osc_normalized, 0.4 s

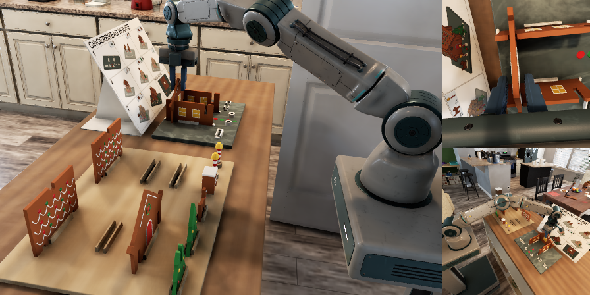R 653 -350 112, 0 0 -100, -100 2 0, 21. Base. Camera 363 773 513, 11 -88 -47, -99 -15 6

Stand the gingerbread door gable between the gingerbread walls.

[-0.004, 0.003, 0.161, 0.000, 0.000, 0.000, 0.61, 0.000, 0.000, 0.000]
